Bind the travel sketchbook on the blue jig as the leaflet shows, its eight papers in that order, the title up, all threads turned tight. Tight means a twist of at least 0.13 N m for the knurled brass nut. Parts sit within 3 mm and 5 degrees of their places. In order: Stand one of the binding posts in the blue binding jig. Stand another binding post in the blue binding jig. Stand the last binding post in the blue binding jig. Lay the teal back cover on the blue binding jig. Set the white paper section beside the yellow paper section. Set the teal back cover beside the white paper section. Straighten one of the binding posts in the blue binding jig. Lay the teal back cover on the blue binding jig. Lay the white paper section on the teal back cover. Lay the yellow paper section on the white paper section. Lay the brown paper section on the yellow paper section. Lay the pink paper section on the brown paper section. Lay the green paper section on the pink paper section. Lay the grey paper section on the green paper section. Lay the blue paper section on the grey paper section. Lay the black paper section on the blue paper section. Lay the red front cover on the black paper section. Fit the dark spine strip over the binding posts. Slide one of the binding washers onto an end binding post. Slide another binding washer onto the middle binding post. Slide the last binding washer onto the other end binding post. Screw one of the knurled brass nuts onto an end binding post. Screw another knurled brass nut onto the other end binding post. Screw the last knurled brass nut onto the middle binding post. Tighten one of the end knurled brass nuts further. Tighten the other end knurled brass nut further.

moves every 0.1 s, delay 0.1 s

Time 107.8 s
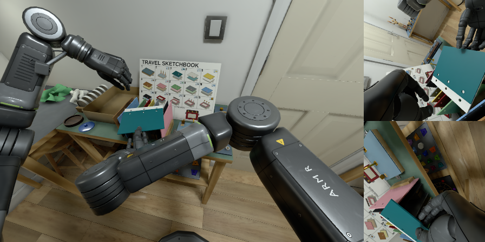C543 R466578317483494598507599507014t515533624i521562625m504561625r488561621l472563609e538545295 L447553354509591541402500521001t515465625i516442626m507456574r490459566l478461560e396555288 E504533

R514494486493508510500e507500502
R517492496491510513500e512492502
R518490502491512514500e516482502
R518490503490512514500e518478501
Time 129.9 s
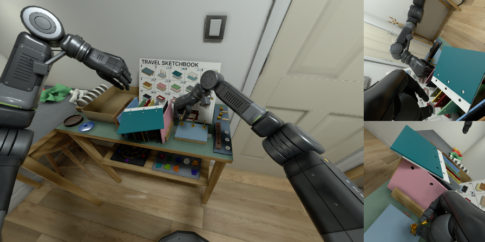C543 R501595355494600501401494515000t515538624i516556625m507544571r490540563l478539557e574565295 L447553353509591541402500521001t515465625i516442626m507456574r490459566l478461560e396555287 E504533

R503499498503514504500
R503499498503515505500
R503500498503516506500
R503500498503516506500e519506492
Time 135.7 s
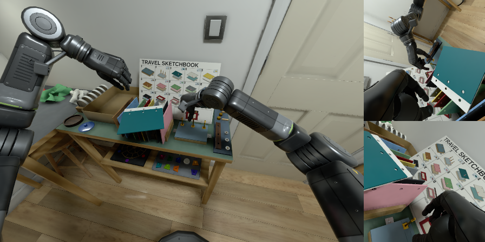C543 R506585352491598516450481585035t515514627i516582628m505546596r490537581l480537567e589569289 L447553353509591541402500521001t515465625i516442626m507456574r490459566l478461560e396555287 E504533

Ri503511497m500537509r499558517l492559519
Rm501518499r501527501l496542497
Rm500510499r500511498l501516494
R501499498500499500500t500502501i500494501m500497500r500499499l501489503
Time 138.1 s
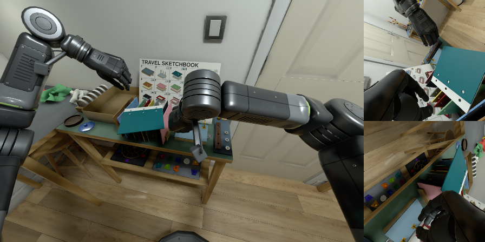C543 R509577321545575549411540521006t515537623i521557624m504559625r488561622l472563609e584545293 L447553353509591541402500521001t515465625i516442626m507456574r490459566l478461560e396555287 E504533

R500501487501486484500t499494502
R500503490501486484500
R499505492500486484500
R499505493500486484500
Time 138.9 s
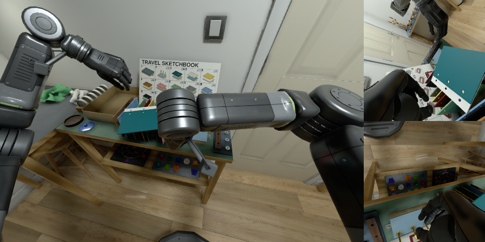C543 R508579315550553568433574492013t515533624i521560625m504560625r488561622l472563609e574538295 L447553354509591541402500521001t515465625i516442626m507456574r490459566l478461560e396555287 E504533

R499507496500486484500e485489500
R499507496500486484500e485495501
R500507496500486484500
R500506495501487484500
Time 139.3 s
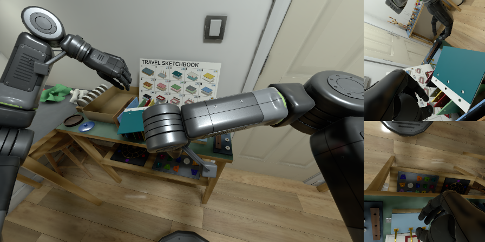C543 R507581314547542577453587481013t515533624i521560625m504560625r488561622l472563609e569532295 L447553353509591541402500521001t515465625i516442626m507456574r490459566l478461560e396555287 E504533

R500507495500486484500
R500507495500486484500
R500507496500486484500
R500506496500487484500
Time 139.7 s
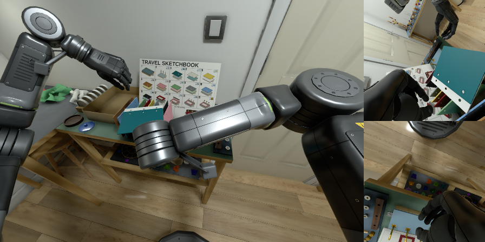C543 R507584313540532586477594475013t515533624i521560625m504560625r488561622l472563609e563531295 L447553354509591541402500521001t515465625i516442626m507456574r490459566l478461560e396555288 E504533

R500506496500487483500
R500506496500487484500
R501505496501488486500
R501504497501490489500e493503501
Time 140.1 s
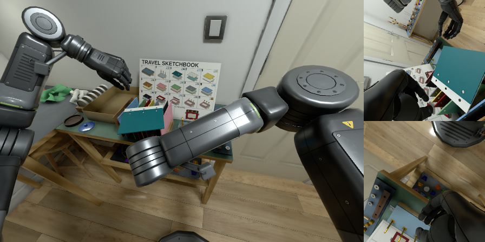C543 R506586312531524592503596474013t515533624i521560625m504560625r488561622l472563609e558530295 L447553354509591541402500521001t515465625i516442626m507456574r490459566l478461560e396555288 E504533

R501502498e495505501
R500501498500498497500e498506502
Re499502501
hold
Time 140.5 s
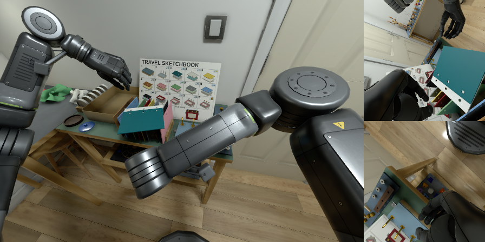C543 R506587311525521595515596475013t515533624i521560625m504560625r488561622l472563609e556531295 L447553353509591541402500521001t515465625i516442626m507456574r490459566l478461560e396555288 E504533

R501499499
R494496499501497501500e498505501
R481491498503493502500e491510502
R467486496506488502500e481505500
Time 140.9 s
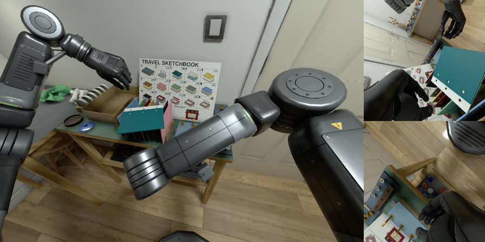C543 R504587311522520595515596476013t515533624i521560625m504560625r488561622l472563609e555531295 L447552353509591541402500521001t515465625i516442626m507456574r490459566l478461560e396555288 E504533

R458483496508486503500e474497497
R453483498509484503500e472493495
R454486500508485503500e475498496
R456489503508485503500e478508498
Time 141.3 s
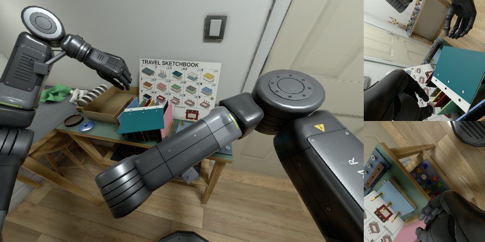C543 R488581311504511599515598488013t515533624i521560625m504560625r488561622l472563609e547532294 L447553353509591541402500521001t515465625i516442626m507456574r490459566l478461560e396555288 E504533

R458492505507487503500e480514499
R463496506506488502500e485519501
R469497505505490502500e486518500
R479499503504493501500
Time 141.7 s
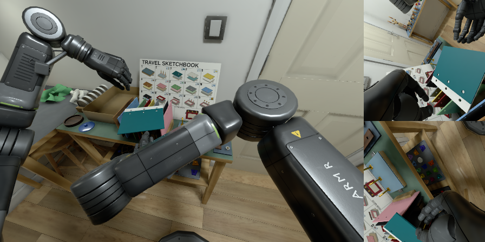C543 R471578313488503599513599499013t515533624i521560625m504560625r488561622l472563609e539536294 L447553354509591541402500521001t515465625i516442626m507456574r490459566l478461560e397555288 E504533

hold
hold
hold
hold
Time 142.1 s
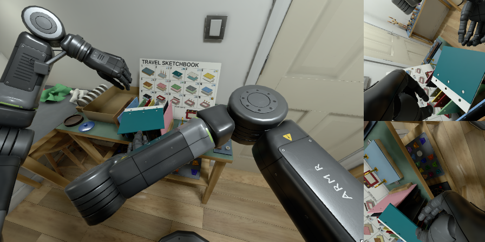C543 R467578314483500599512599502013t515533624i521560625m504560625r488561622l472563609e537538294 L447553353509591541402500521001t515465625i516442626m507456574r490459566l478461560e397555288 E504533

R499499507e502508502
R496499515e503515503
R496499519e504514503
R497499517
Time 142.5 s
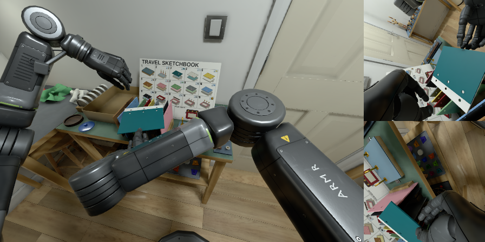C543 R466578317484500599512599502013t515533624i521560625m504560625r488561622l472563609e538541294 L447553353509591541402500521001t515465625i516442626m507456574r490459566l478461560e397555288 E504533

R499499510
hold
hold
Rt500502500i500497500m500498500r500497500l500497500
Rt500504500i500495500m500496500r500495500l500495500
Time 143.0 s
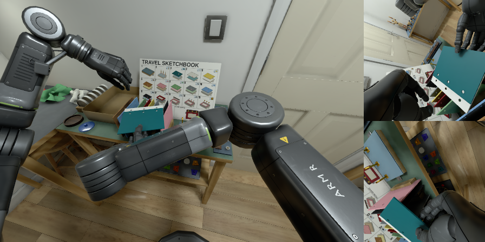C543 R465578321483500599512599502013t515533624i521560625m504560625r488561622l472563609e538543295 L447553353509591541402500521001t515465625i516442626m507456574r490459566l478461560e396555288 E504533

Rt500504500i500494500m500496500r500495500l501495500
Rt500504500i500494500m500495500r500495500l501494500
Rt500504500i500494500m500495500r500495500l500495500
Rt500504500m500495500r500495500l500495500
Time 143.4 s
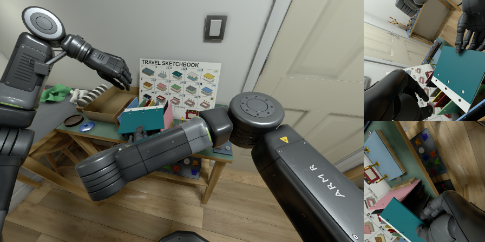C543 R465578321483500599512599502004t515537624i521555626m504556625r488555622l472558609e539543295 L447553354509591541402500521001t515465625i516442626m507456574r490459566l478461560e396555288 E504533

Rt500502499i500496498m500500499r500495500l500495500
Rt501510496i499493497m500500499r500496500
Rt502517493i499490495m500498498
Rt502520492i499489495m500497498r500497498
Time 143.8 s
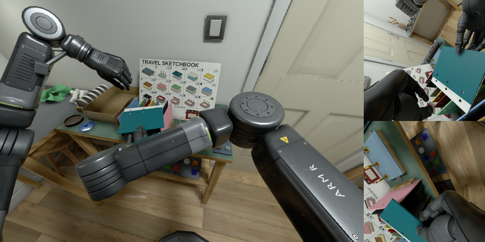C543 R465578321483500599512599502000t515538624i521553626m504553624r488550622l472551609e539543295 L447553353509591541402500521001t515465625i516442626m507456574r490459566l478461560e396555288 E504533

Rt502518493i499488495m500497499r501496498l500499500
hold
R501497499
R501492499
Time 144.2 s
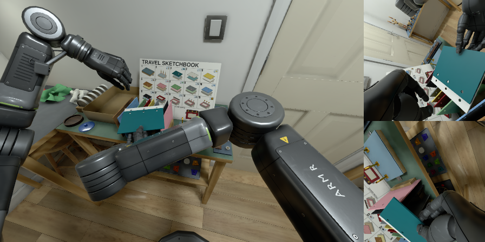C543 R465578321483500599512599502000t516539624i522553626m504552624r488549622l472550609e539543295 L447553353509591541402500521001t515465625i516442626m507456574r490459566l478461560e396555288 E504533

R501486499
R502478498
R506475497500501500500
R519477493499504500500e511484500
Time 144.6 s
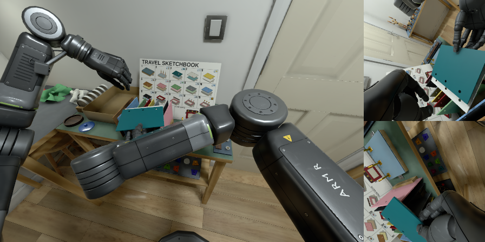C543 R465574321483500599512599502000t516539624i522553626m504552624r488549622l472550609e539540294 L447553353509591541402500521001t515465625i516442626m507456574r490459566l478461560e397555288 E504533

R534484489498508499500e517476499
R546490485497510499500e522466496
R551493484497512498500e524470496
R553496483496513498500e526471495
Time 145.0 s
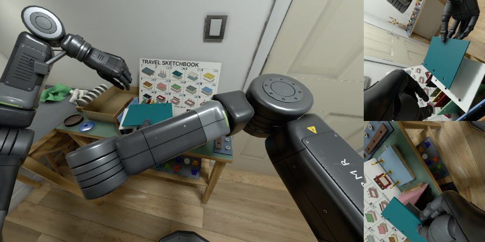C543 R476568318491503600513599499000t516539624i522553626m504552624r488549622l472550609e545531294 L447553353509591541402500521001t515465625i516442626m507456574r490459566l478461560e397555287 E504533

R553500484496513498500e524482496
R549511486496513499500e523492499
R542524489496513499500e516495500
R531538494496511499500e504501500
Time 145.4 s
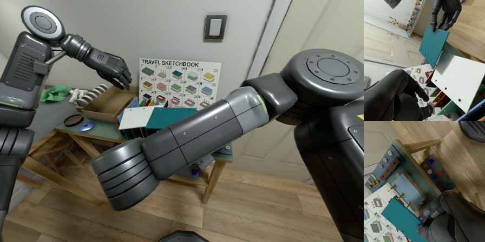C543 R496568312507507599515599492000t516539624i522553626m504552624r488549622l472550609e554524293 L447552353509591541402500521001t515465625i516442626m507456574r490459566l478461560e396555288 E504533

R519543499497509500500e501520507
R510541501497506500500e500534511
R506532501498504501500e500537510
R504517500e500522505
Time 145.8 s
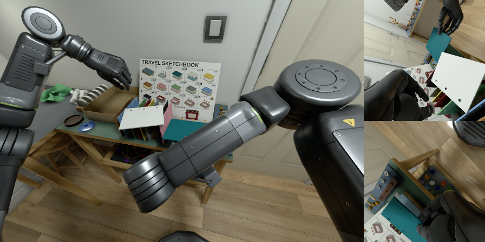C543 R505584311519512597514598485000t516539624i522553626m504552624r488549622l472550609e556530295 L447553354509591541402500521001t515465625i516442626m507456574r490459566l478461560e396555288 E504533

hold
R501499498500500500500t500517493i498487495m501497499
hold
hold
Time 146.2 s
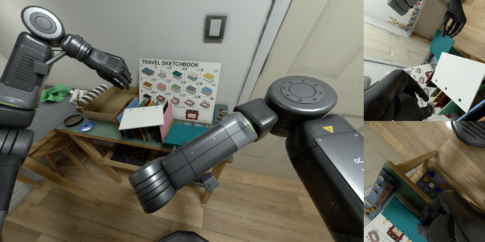C543 R506588311521513597513598485000t516539624i522553626m504552624r488549622l472550609e556535296 L447553353509591541402500521001t515465625i516442626m507456574r490459566l478461560e396555287 E504533

R504493513499500501500e509486497
R507488526499501502500e516479495
R510487536e521481495
R509494534499500501500
